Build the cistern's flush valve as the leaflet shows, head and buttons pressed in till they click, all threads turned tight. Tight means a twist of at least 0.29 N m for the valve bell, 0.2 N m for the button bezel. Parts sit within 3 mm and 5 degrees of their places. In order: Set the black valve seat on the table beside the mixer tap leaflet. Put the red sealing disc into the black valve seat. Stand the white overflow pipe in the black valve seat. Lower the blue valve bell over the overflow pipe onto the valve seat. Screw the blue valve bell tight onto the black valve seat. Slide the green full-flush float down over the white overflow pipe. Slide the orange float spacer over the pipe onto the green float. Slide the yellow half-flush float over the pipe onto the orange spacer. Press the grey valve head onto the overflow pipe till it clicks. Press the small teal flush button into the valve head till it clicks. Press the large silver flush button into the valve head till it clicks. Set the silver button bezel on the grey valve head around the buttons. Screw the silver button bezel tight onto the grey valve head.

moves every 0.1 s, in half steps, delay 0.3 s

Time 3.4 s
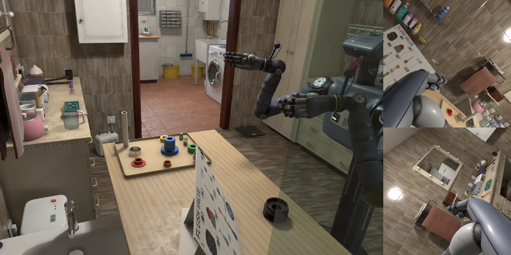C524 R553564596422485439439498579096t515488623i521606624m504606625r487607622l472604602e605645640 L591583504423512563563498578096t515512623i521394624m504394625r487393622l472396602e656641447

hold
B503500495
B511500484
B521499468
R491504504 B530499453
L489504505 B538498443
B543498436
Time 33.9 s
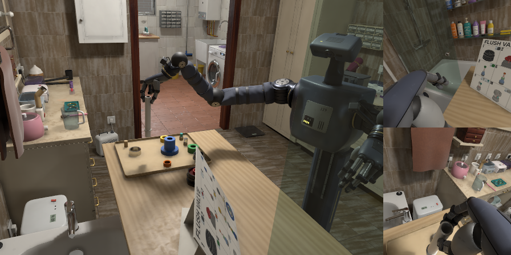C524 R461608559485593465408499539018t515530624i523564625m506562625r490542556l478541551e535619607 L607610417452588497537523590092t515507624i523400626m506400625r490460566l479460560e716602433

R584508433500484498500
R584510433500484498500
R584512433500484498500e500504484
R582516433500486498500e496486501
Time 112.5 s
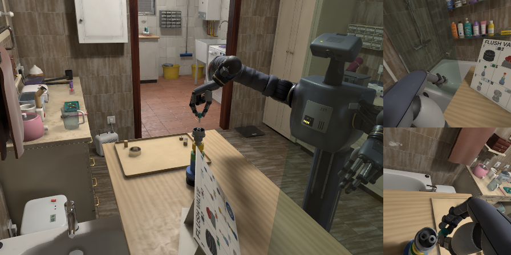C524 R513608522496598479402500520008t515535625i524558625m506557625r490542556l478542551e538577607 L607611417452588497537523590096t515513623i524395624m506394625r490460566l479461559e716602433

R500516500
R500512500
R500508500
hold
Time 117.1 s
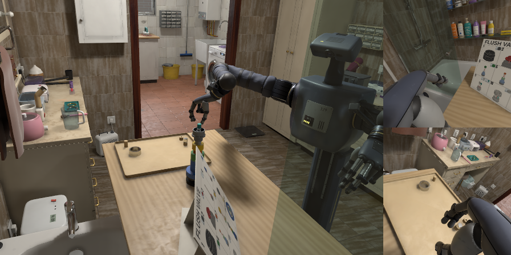C524 R512631563486598483422500563033t515523625i524571626m506571626r490540566l479539560e542590635 L607611417452588497537523590096t515513623i524395624m506394625r490460566l479461559e716601433

R492560584500532500500
R489564580500528500500
R486564575500524500500
R483562561500518500500
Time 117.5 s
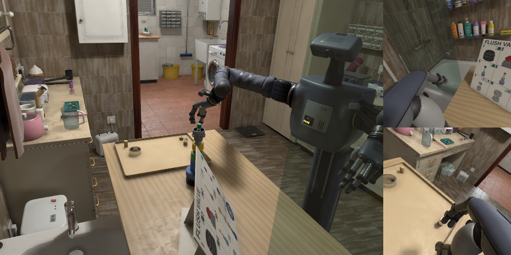C524 R511645585482598488444500583033t515523625i524571626m506571626r490540566l479539560e550599649 L607611417452588497537523590096t515513623i524395624m506394625r490460566l479461559e716601433

R481558543500512500500
R483544524
R488526509
R494512501
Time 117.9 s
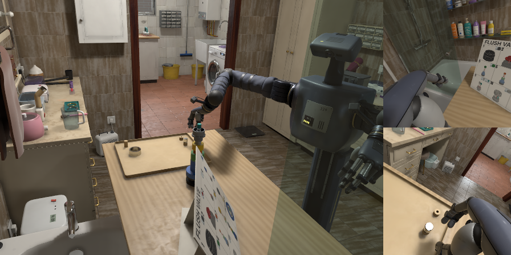C524 R507659600481598491459500591033t515523625i524571626m506571626r490540566l479539560e555603655 L607610417452588497537523590096t515513623i524395624m506394625r490460566l479461559e716601433

hold
R500500500
hold
Rt500502500i500498500m500499500
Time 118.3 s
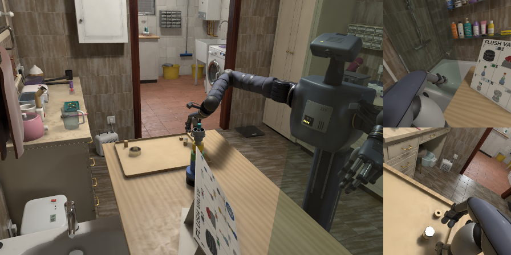C524 R505664602480598491460500592033t515523625i524571626m506571626r490540566l479539560e555603655 L607611417452588497537523590096t515513623i524395624m506394625r490460566l479461559e716601433

R497498507m500498500
R493494516i500499500
R488490529
R484490538
R484496540
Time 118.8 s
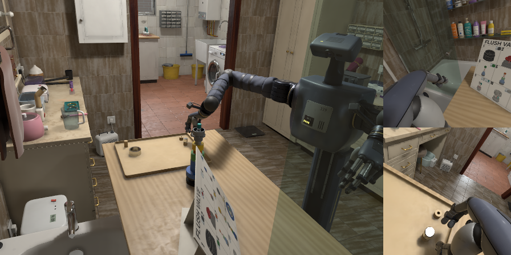C524 R504664603480598491460500592031t515524625i524569626m506571626r490540566l479539560e556603656 L607611417452588497537523590096t515513623i524395624m506394625r490460566l479461559e716601433

R485504536
R489508525500500502500
R493508514
R497504507
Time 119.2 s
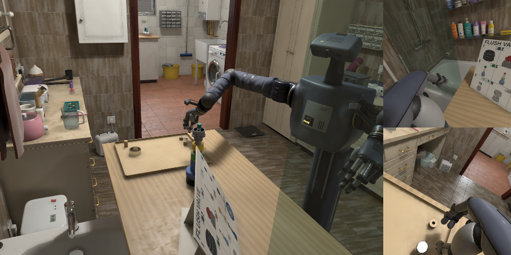C524 R501663611480598491460500592030t515524625i524569626m506570626r490540566l479539560e561604661 L607610417452588497537523590096t515513623i524395624m506394625r490460566l479461559e716601433

hold
hold
R498504500
R494510499
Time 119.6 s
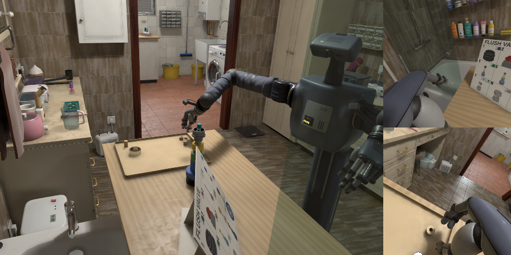C524 R500664614480598491460500592030t515524625i524569626m506570626r490540566l479539560e562604662 L607611417452588497537523590096t515513623i524395624m506394625r490460566l479461559e716601433

R487518499
R483524498
R481526496
R482526494t500504500i500494500m500495500
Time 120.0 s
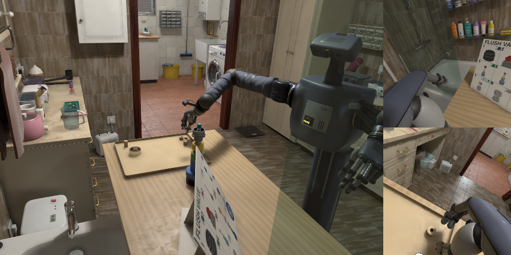C524 R499666614480598491460500592030t515524625i524569626m506570626r490540566l479539560e562604662 L607611417452588497537523590096t515513623i524395624m506394625r490460566l479461559e716601433

R487520495t500505500m500494500
R493512495t500505500i500493500m500494500
R498506498t500505500i500493500m500494500
Rt499504500i500493500m500494500
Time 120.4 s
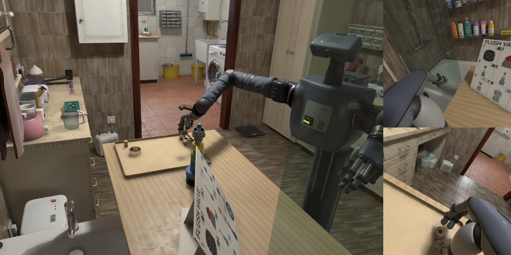C524 R494672613480598491460500592023t515527625i524565626m506566626r490540566l479539560e558604658 L607611417452588497537523590096t515513623i524395624m506394625r490460566l479461559e716601433

Rt499505500i500493500m500494500
Rt500505500i500493500m500494500
Rt500505499i500493499m500494499
Rt500505500i500495499m500494499
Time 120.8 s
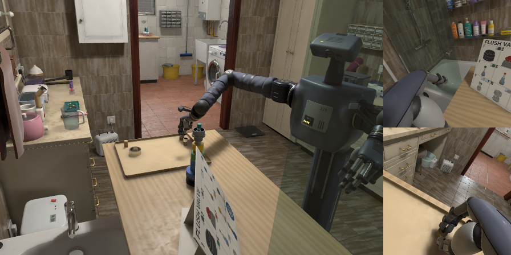C524 R494673613480598491460500592010t515533625i524557626m506559626r490540566l479539560e558604658 L607611417452588497537523590096t515513623i524395624m506394625r490460566l479461559e716601433

Rt500498500i500505500m500505500
R500498500t500488500i501517500m500515500
Rt500487500i501517500m500516500
R500498500i500512500
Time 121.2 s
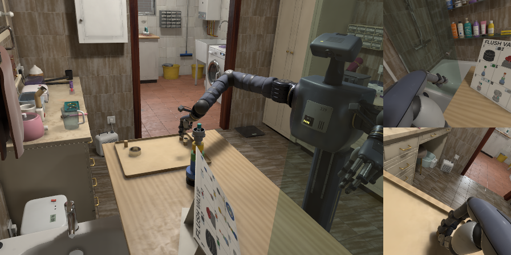C524 R494673613480598491460500592000t515538624i524552625m506553625r490540566l479539560e558604658 L607611417452588497537523590096t515513623i524395624m506394625r490460566l479461559e716601433

Ri499505500
R502494502
R507490503
R513482503
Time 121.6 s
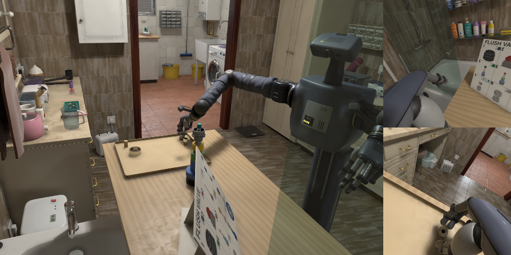C524 R494672613480598491460500592028t515525624i524569626m506569625r490540566l479539560e558604658 L607611417452588497537523590096t515513623i524395624m506394625r490460566l479461559e716601433

R517476504
R519474504
R519476504
R513482503
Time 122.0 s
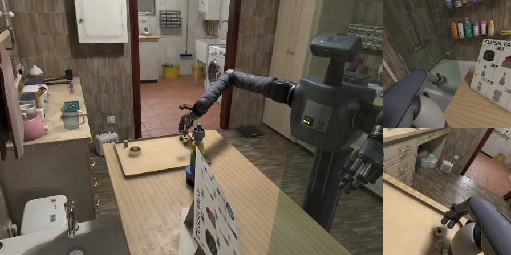C524 R496669614479597491460500592029t515525624i524569626m506569625r490540566l479539560e560604660 L607611417452588497537523590096t515513623i524395624m506394625r490460566l479461559e716601433

R509488502
hold
hold
hold
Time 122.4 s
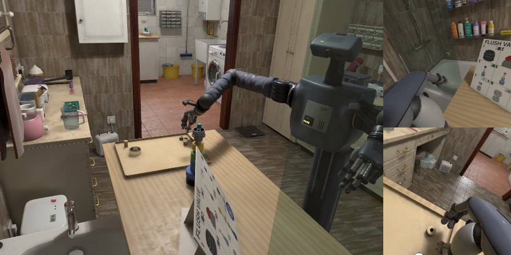C524 R499665614479597491460500592029t515525624i524569626m506569625r490540566l479539560e562604662 L607611417452588497537523590096t515513623i524395624m506394625r490460566l479461559e716601433

R496504501
R492510500
R487516499
R483522498
R481526496500502500500
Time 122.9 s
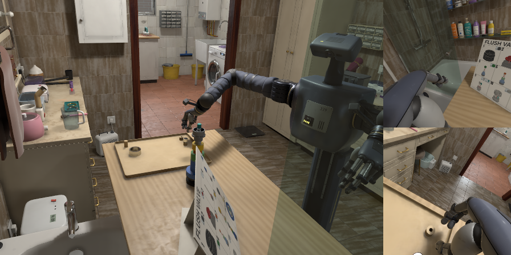C524 R499665614480598491460500592029t515525624i524569626m506569625r490540566l479539560e562604661 L607611417452588497537523590096t515513623i524395624m506394625r490460566l479461559e716601433

R482526494t500506500i500495500m500496500
R487520495m500495500
R491514496t500506500i500494500m500495500
Rt500505500i500494500m500495500
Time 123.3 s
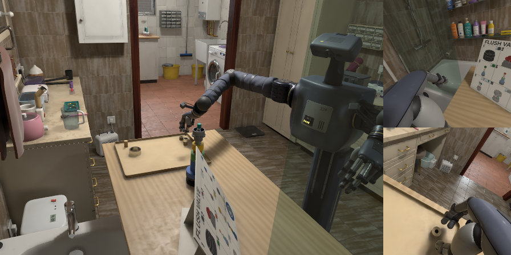C524 R496669614480598491461500592029t515525624i524569626m506569625r490540566l479539560e559604659 L607611417452588497537523590096t515513623i524395624m506394625r490460566l479461559e716601433

Rt500505500i500494500m500495500
Rt500504500i500494500m500495500
Rt500505500i500494500m500495500
Rt500505500i500494500m500495500
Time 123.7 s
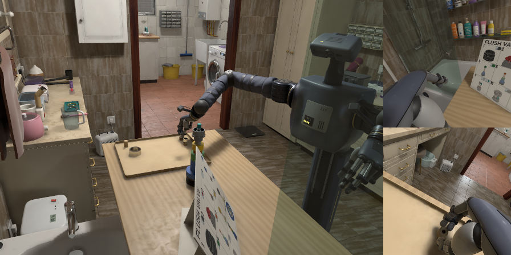C524 R494673613480598491461500592015t515532625i524562626m506563625r490540566l479539560e557605657 L607611417452588497537523590096t515513623i524395624m506394625r490460566l479461559e716601433

Rt500505500i500494500m500495500
R500498500t500505500i500495500m500495500
R500488500i500498500m500497500
R500474500500498500500t500506498i499496498m500497498r500500499l500500499
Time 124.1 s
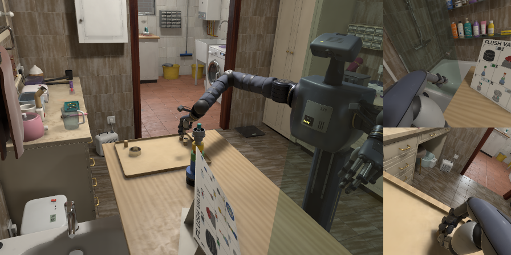C524 R494673613480598491461500592004t515537625i524555626m506557625r490540566l479539560e557605657 L607611417452588497537523590096t515513623i524395624m506394625r490460566l479461559e716601433

R501450496500496500500t501510497i498494498m500495498r500500497l500500498
R503428487500492500500t501509497i499496498m500496498l501500497
R507418468500486500500t501505499i500499500m500499500r500500497
R510416451500480500500t501504499r500500497l501500497
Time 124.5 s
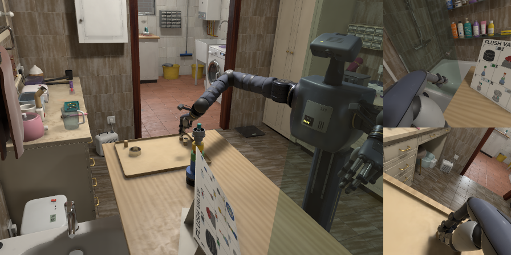C524 R494668613480598491460500592000t515541624i523549625m506552625r490540566l479539559e558604659 L607611417452588497537523590096t515513623i524395624m506394625r490460566l479461559e716601433

R511418436500476500500r500501498l500501498
R513424428500474500500
R515430421500470500500l500501500
R517436417500468498500l500500501e472478465
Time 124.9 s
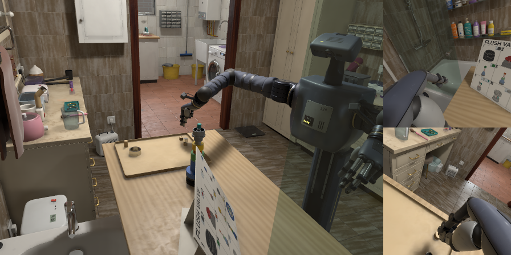C524 R495652606480597489451500587000t515542625i523549625m506551625r490540562l479539556e558603658 L607610417452588497537523590096t515513623i524395624m506394625r490460566l479461559e716601433

R516438415500466500500r500500501e471470463
R516440415500464500500e471476459
R516446413500464500500e469480453
R515448411500466500500e471474453
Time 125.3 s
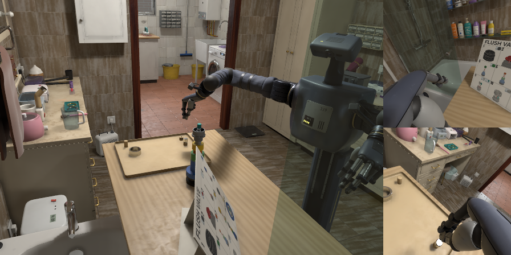C524 R499635586484598485430500572000t515542625i524550625m506551625r490541561l479540556e551597650 L607611417452588497537523590096t515513623i524395624m506394625r490460566l479461559e716602433

R517448408498466500500e475468450
R519450408498466500500
R518452406500468500500
R516454406500468500500
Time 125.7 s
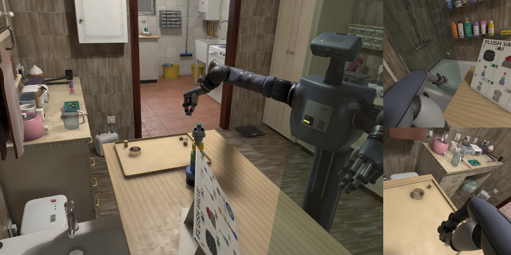C524 R503622566489598481414500550000t515542625i524550625m506551625r490541562l479540556e544592639 L607611417452588497537523590096t515513623i524395624m506394625r490460566l479461559e716602433

R518458404500470500500
R518462404498474498500
R517466408498480500500
R518474414500484500500e492470428
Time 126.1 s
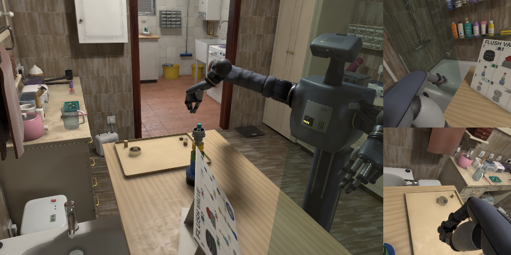C524 R507612545494598479404500527000t515542625i524550625m506551625r490541562l479540556e539586624 L607610417452588497537523590096t515513623i524395624m506394625r490460566l479461559e716602433

R515484427500490500500
R511494446
R507504468
R503506485498500500500
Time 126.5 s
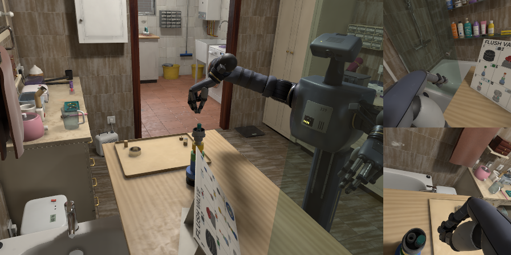C524 R511605525498598479401500513000t515542625i524550625m506551625r490541562l479540556e537580609 L607611417452588497537523590096t515513623i524395624m506394625r490460566l479461559e716601433

R499504496
hold
hold
hold
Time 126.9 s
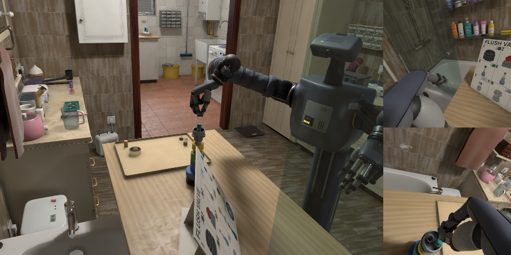C524 R512606518498598478401500512000t515542625i524550625m506551625r490541562l479540556e536580604 L607611417452588497537523590096t515513623i524395624m506394625r490460566l479461559e716602433

hold
R500500500
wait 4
Rt500504499i500499500
hold
Rt501504499
Ri499498499
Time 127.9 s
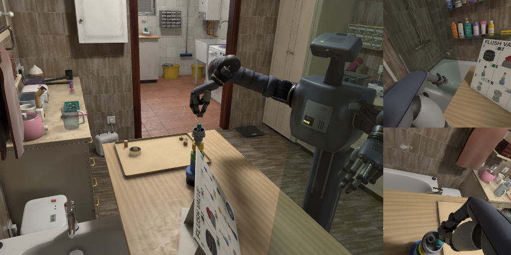C524 R512606518498598478401500512000t515542625i524550626m506551625r490541562l479540556e536580604 L607611417452588497537523590096t515513623i524395624m506394625r490460566l479461559e716601433

hold
hold
Rt501504498
Rm500498499r499500499
Rl500500499
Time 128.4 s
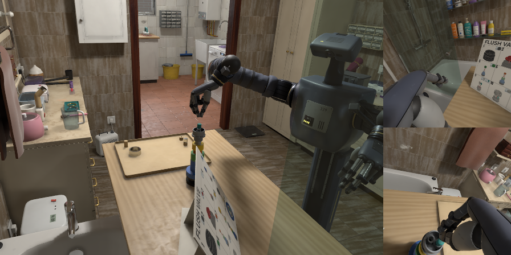C524 R512606518498598478401500512000t515542624i524551626m506552625r490541562l479540556e536580604 L607611417452588497537523590096t515513623i524395624m506394625r490460566l479461559e716601433

R501502506t500503499i500499499m500500499
R500508516500502500500t500494501i501507501m500507501r500500501l500500501
R497516533500508500500t500484501i501516501m500516501r500500504l501499503
R496530558500514500500t500481500i500514500m500518501r500500505
R499540578500520500500t500485500i499514499r500500502l501499502
R499544588500526500500r500500502l500500502
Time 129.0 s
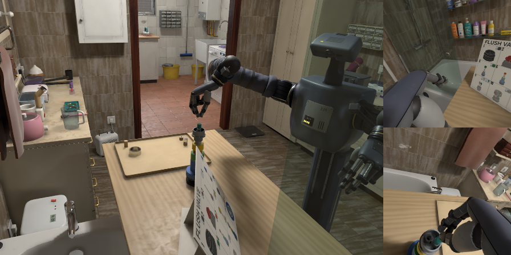C524 R512607522497598478401500515005t515537625i525557626m506558625r490540563l478539557e536581608 L607611417452588497537523590096t515513623i524395624m506394625r490460566l479461559e716601433

R499546590500530500500t500497500r500500501e512518565
R499548590502532500500
R501548590502534500500
R501550590502538498500
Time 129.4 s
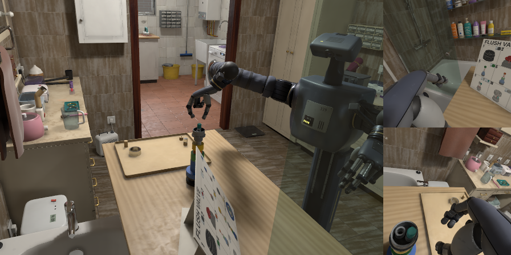C524 R511617541492597479406500533033t515523625i524571625m506571626r490540566l479539560e538587622 L607610417452588497537523590096t515513623i524395624m506394625r490460566l479461559e716601433

R499550590502538498500
R499552590502538500500
R499552588500538500500
R498554586500538500500
